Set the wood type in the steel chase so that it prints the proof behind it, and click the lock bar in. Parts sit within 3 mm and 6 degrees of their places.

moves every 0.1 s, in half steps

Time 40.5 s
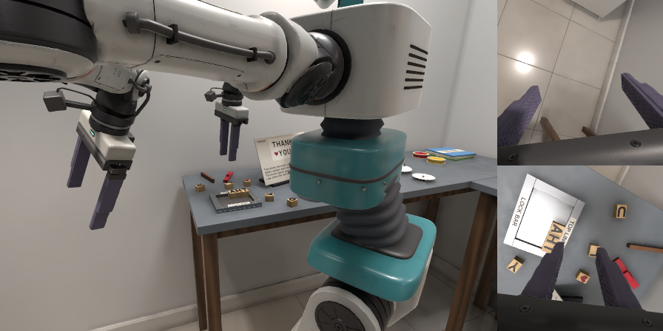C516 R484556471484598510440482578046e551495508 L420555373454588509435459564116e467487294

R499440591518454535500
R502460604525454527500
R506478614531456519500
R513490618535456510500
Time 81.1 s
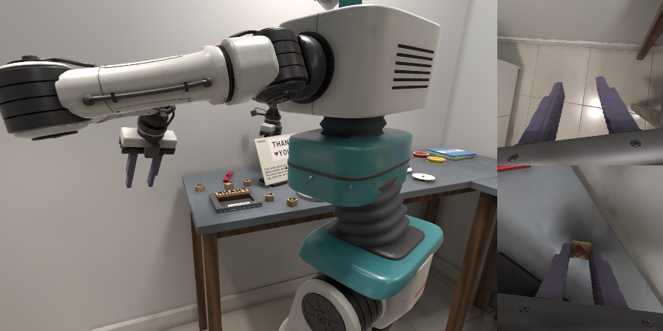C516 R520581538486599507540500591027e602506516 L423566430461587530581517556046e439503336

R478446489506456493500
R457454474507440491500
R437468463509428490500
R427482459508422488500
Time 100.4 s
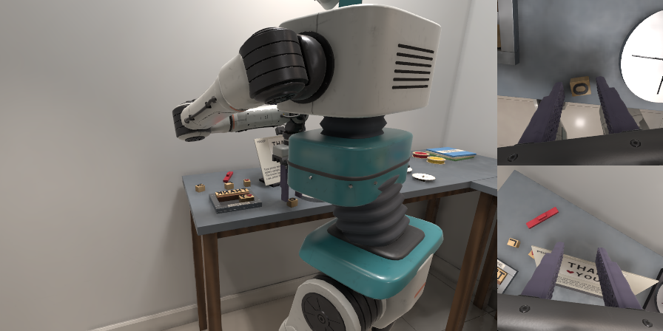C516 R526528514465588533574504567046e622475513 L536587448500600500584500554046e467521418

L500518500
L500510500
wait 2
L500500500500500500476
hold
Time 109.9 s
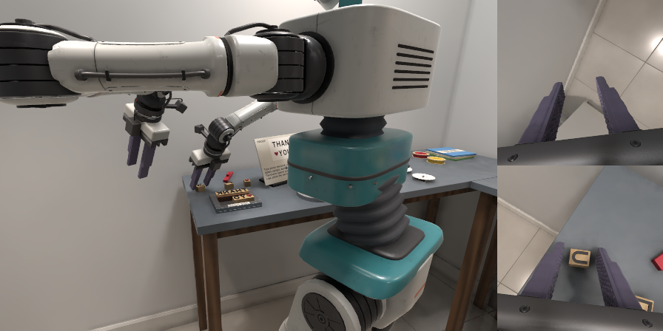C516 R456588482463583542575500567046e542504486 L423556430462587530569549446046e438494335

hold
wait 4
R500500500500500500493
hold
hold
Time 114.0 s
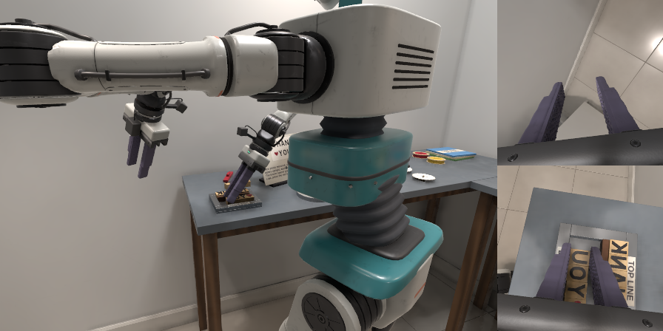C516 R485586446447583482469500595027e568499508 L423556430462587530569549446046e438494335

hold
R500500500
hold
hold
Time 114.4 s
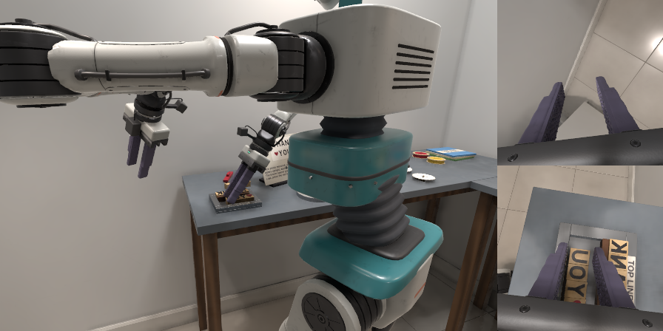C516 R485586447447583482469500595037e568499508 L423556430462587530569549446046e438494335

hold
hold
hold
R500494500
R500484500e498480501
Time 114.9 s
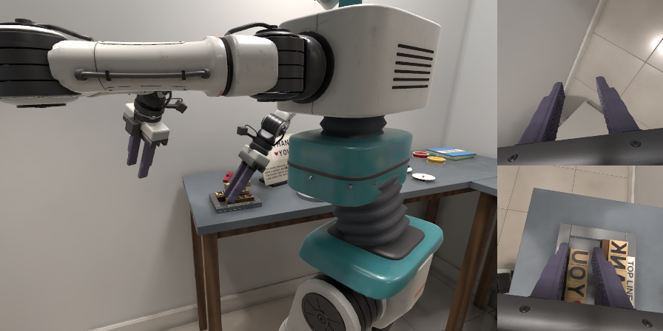C516 R485585447447583482469500595034e568499508 L423556430462587530569549446046e438494335

R500474500
R502464499502502499518 L503500503
R507448501503510497500 L518502517498504496500
R516434502505518491500e494448496 L536506531495508493500
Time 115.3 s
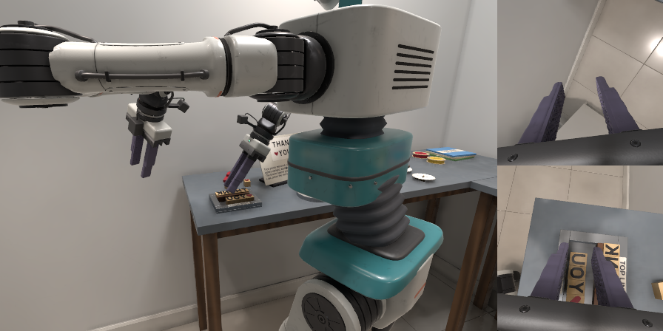C516 R486576447447584486474499596042e568492508 L426556433464588530569547444046e437494337

R536420503504526490500e501436497 L556510548497514493500
R552412500501532491500e513434499 L571512564500518494500
R561410501496536491500e522436500 L582510574502522495500
R563412500493534492500e530438500 L586510579506524498500
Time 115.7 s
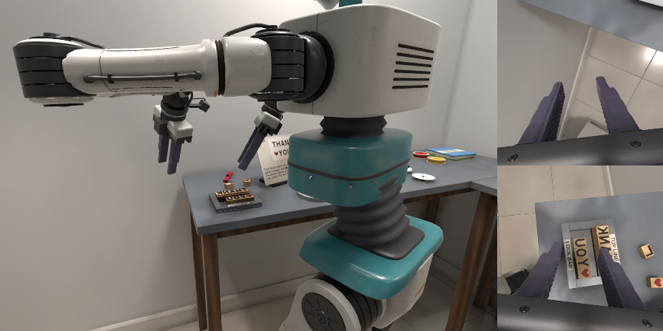C516 R497556447451587498498501600052e570478508 L442558447472590535562544435046e434495351

R556422499493528494500 L587510581507524501500
R547438498496524495500 L587512581509526501500
R532456500498516496500 L585512582507526501500e504506583
R519472499499510498500 L585510580504526500500
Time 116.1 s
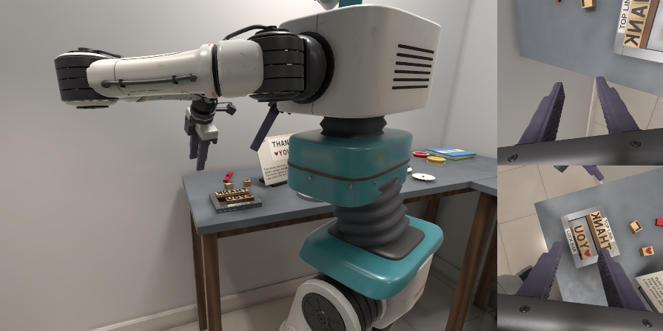C516 R506544447453588503513503599052e576468507 L461561465479587544548548426046e434497370

R509488501 L588510578500528494500
L589514576495528487500
R500500500499500498500 L590516573488528481500
L591518569480528473500
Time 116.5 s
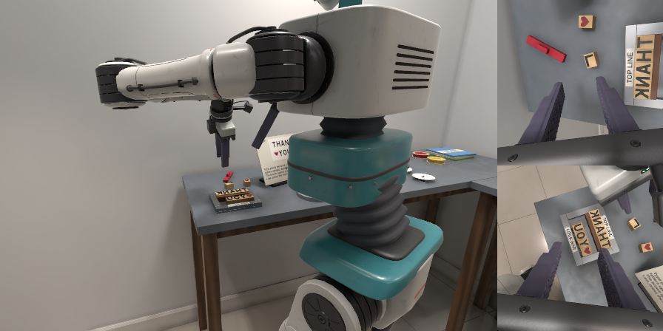C516 R507543447454589503515504599052e576467507 L481564482498592539536538414046e439499390

L590524562474528463500
L583530555472528458500
L566536540474524459500
L547538526480520463500
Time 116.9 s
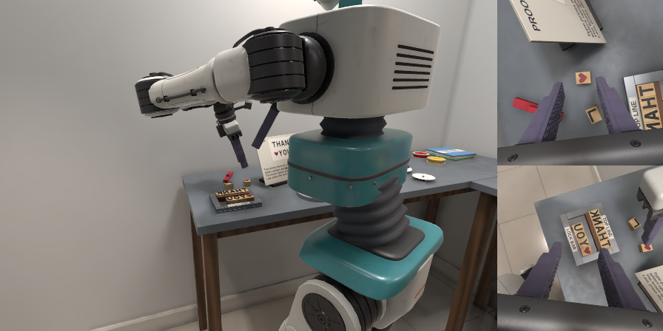C516 R507543447454589503515504599052e576467507 L498571492532593517525509403046e450505408

L529534512486514471500
L512526504490508480500
L503516501494504490500
L500504500
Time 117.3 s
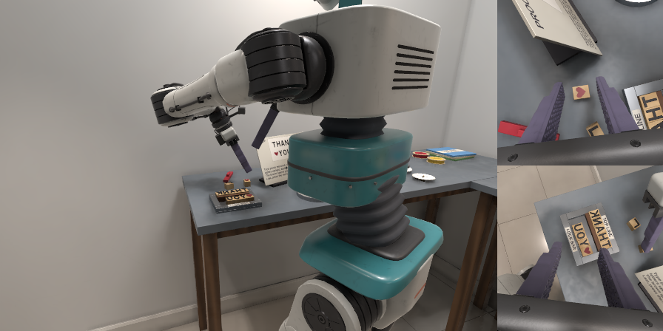C516 R507543447454589503514504599052e576467507 L501576493546589508519499402046e457511414

hold
hold
L496516502501498502500
L494532502503496503500
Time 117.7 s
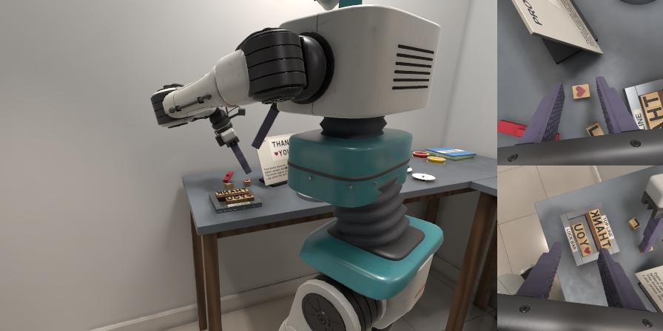C516 R507543447454589503514504599052e576467507 L501578493545589509520500402046e457512414

L496540502
L498540501
L500536500
L500528500
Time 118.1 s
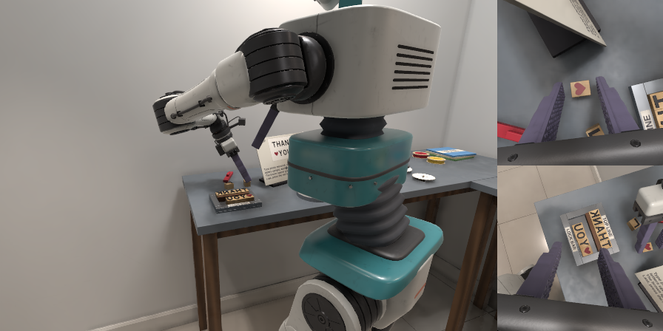C516 R507543447454589503514504599052e576467507 L500586493544589510521501402046e458516413

L500518500
L500510500
hold
hold
L500500500500500500476
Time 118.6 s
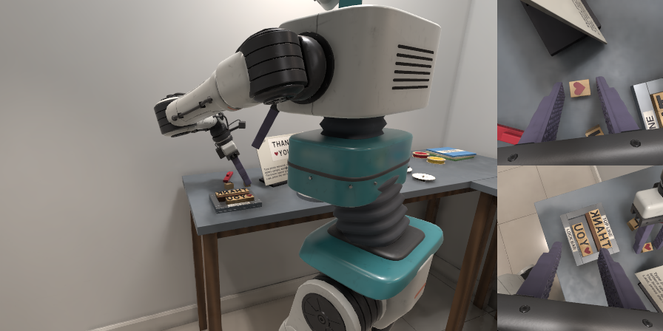C516 R507543447454589503514504599052e576467507 L500588493544589510521501402046e458517413

hold
hold
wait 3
L500498500500500500493
hold
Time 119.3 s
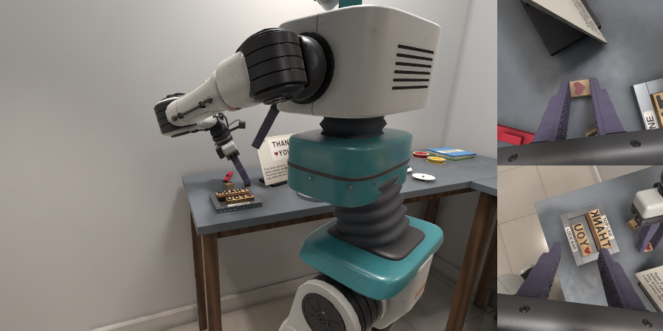C516 R507543447454589503514504599052e576467507 L500588493544589510521501402027e458517413

L500500500500500500504
hold
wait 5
L500490500
L500478500
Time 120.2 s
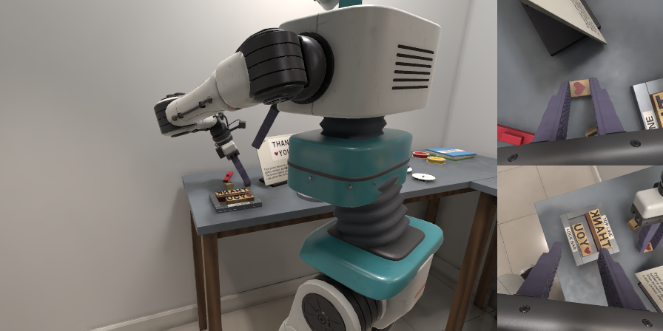C516 R507543447454589503514504599052e576467507 L500588493544589510521501402027e458517413

L498468501
L499460498
L496450491498498501500
L491444478
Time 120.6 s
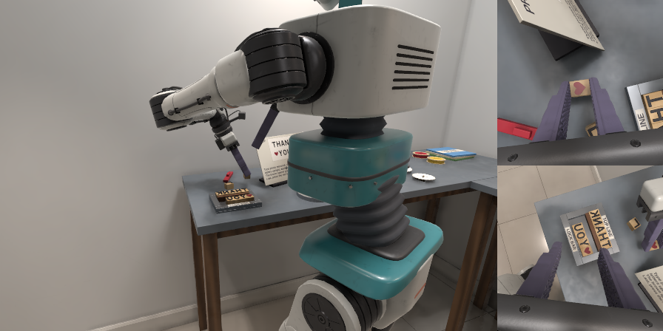C516 R507543447454589503514504599052e576467507 L500579493543589510522501402027e456513412

L480452452499496498500
R499502503 L470468428499496498500
R492506516501500497500 L464484413499496498500
R483512537 L465496409499496498500
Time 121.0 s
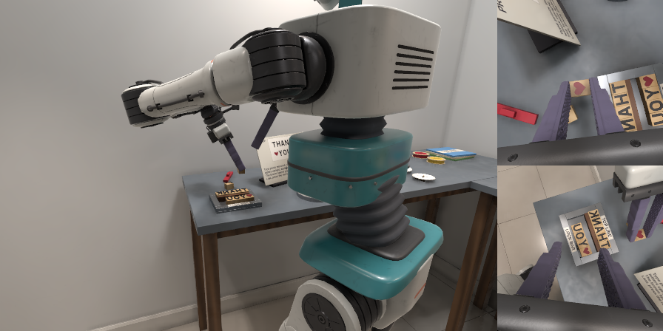C516 R506543448455589504514503599052e577468508 L494571479543589512525501403027e445510398

R476522562503502497500 L464502407497494499500
R468528580507502497500e518516512 L464504407497494499500
R462530591513502499500e515514511 L464504407
R460530597515504505500e512518508 L465506410499496498500
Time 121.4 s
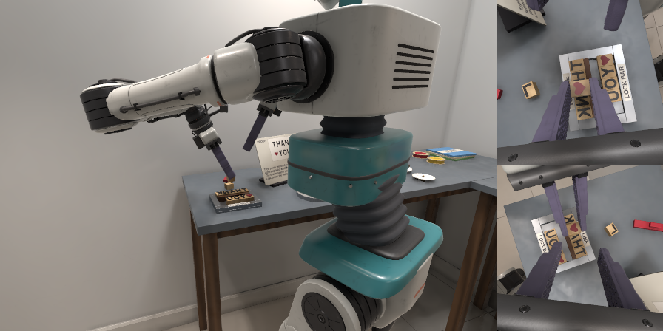C516 R500549465457590509516498599052e581472511 L486571458543589514529501404027e437509376

R458530599516504507500e513522510 L470516426
R459530601516504507500e507522508 L477526444498498501500
R458532599512502502500e502522506 L486530467498498501500
R460532597507502497500e494518502 L494526485
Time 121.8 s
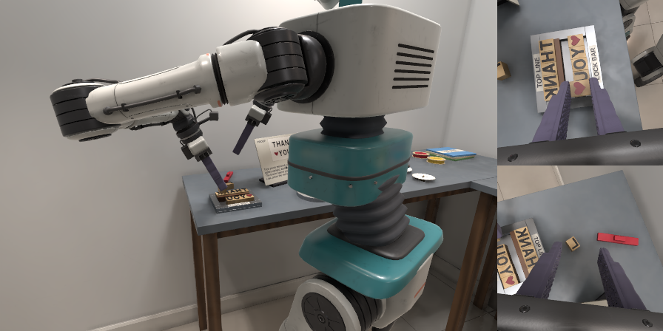C516 R490556487454587519518488598052e583477512 L481576446543589515531501405027e435510363

R463534595502502488500 L498516494
R466536592496502480500
R472540580490502471500
R479542569486500467500
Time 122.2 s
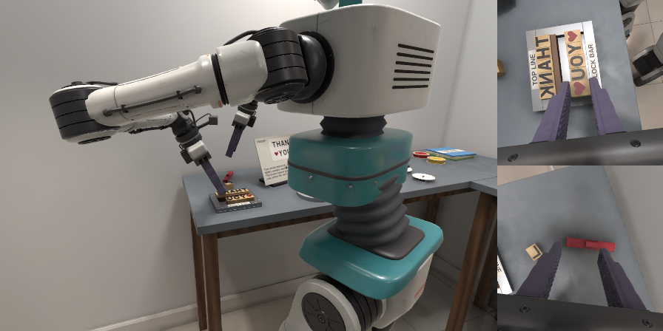C516 R483564507468593517518489598052e575482511 L481578445542589515531501405027e435510362

R485544554484500466500
R491546536482500466500
R496542523485500469500
R500534511490500476500
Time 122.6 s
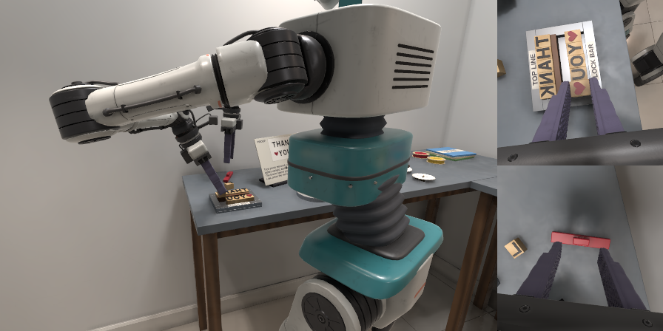C516 R481574515494600503515498599052e558492502 L480578445542589515531501405027e435510362

R502524504494500485500
hold
hold
hold
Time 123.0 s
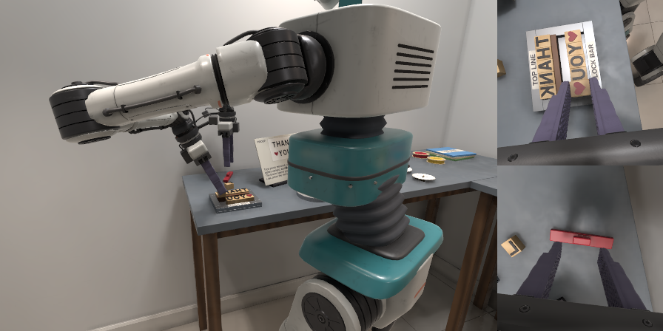C516 R481578515500600500515500599052e553495498 L481578445543589515531501405027e435510362

hold
hold
R499500503
hold
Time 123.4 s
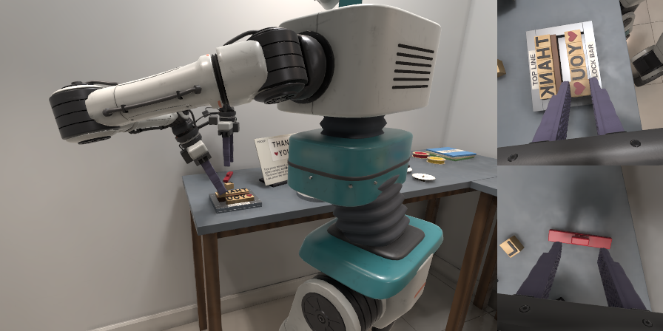C516 R481577516500600500515500599052e553495498 L481578445543589515531501405027e435510362

R501500502
hold
hold
L502512504
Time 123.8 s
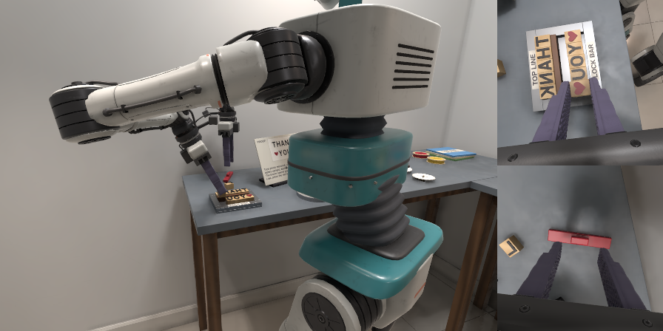C516 R481577516500600500515500599052e553495498 L480578445543589515531501405027e435510362

L502522506499500498500
L502524504
L500520500
L503514501
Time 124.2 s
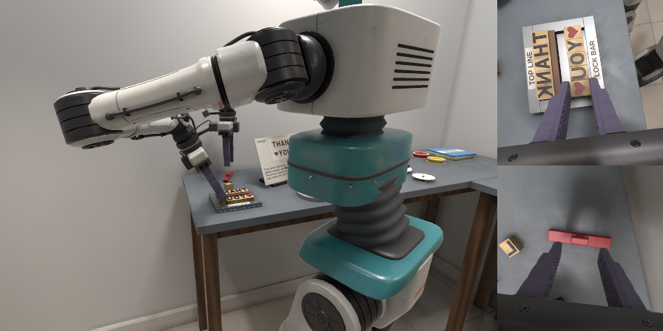C516 R481577516500600500515500599052e553495498 L481583446543589514531500405027e436512363

R500502500 L505506502
R500516500 L505502502
R500530500 L504500500
R502538499497498499500 L503502501
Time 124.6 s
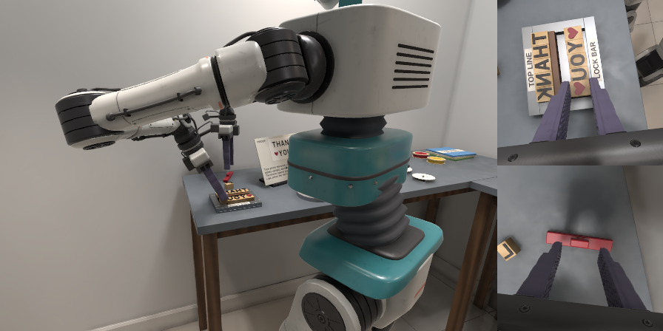C516 R481582516500600500515500599052e552497498 L482583446543589514532500405027e436513364

R502540499 L503506501
R500536500500500500500 L503512501
R499528498 L502514499
R500518500 L502514499
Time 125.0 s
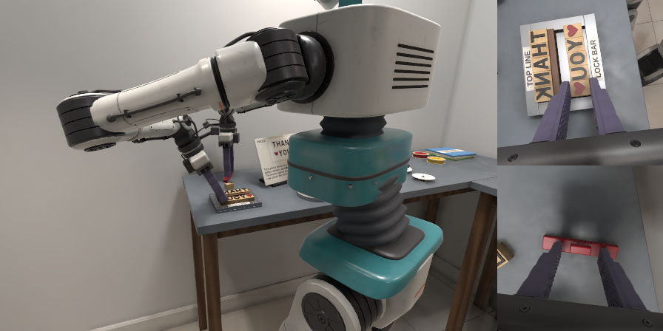C516 R481589516501600499515500599052e551502496 L481586446543589514531500405027e436514364

R500510500 L502510499
hold
R500500500 L502502499
R500500500500500500470
hold
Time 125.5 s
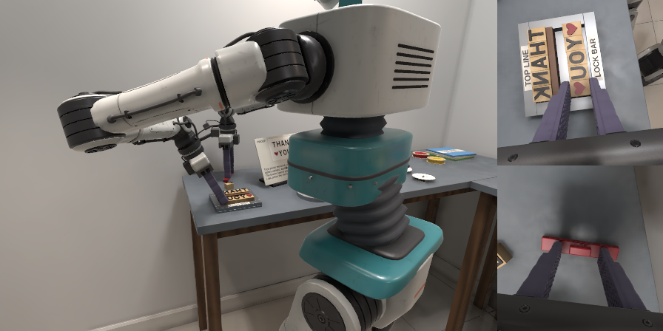C516 R481590516501600500515500599052e551503495 L482587446543589514532500405027e437514364

R500500500
hold
hold
hold
hold
R500500500500500500490
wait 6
R502500499
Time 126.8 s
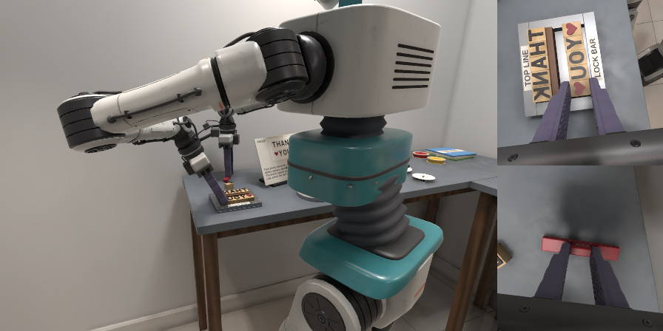C516 R481590516501600500515500599029e551503495 L482587446543589514531500405027e437514364

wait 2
R500500500
hold
L501500502500500500510
L501500502500500500507
hold
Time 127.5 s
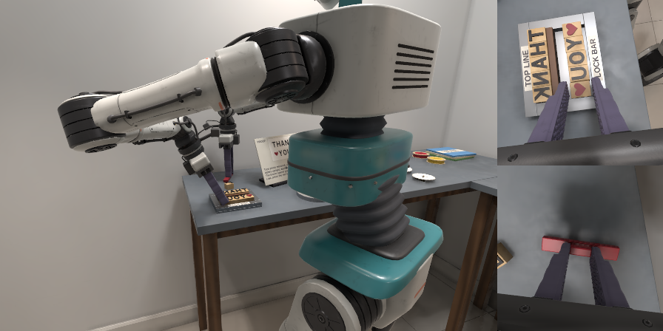C516 R482590516501600500515500599029e551502496 L482587446543589514531500405037e437514364

hold
R500498500 L500500500
R500490500 L500494500
R500480500 L500486500
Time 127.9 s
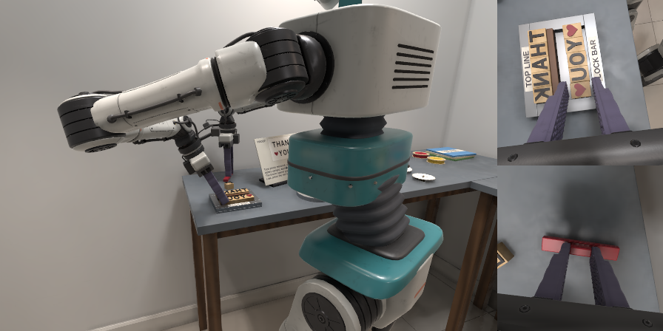C516 R482588516501600500515500599029e551502496 L482586446543589514531500405034e437514364

R500468500 L500474500
R500460500501502502500 L497466499501498502540
R497450499507508512500 L489464500505494517540e493470492
R496446495514512523500 L484466502509488533540
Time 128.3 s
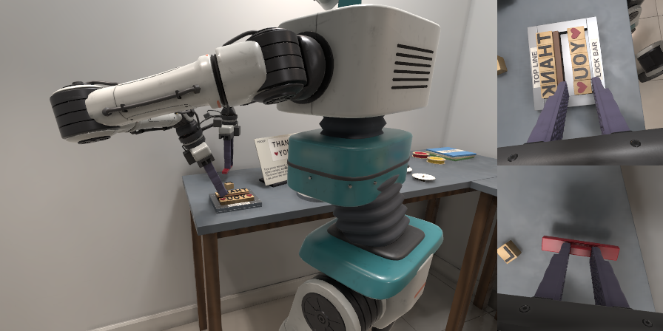C516 R481579515494600504519497598029e555496500 L480579446534592518534506406034e435510363

R497446482515518531500 L474466500512484540540
R497450460512522534500 L454466493516480543540
R498454442511524537500 L438466491516476545500
R503466423505528539500 L420474483516472545500
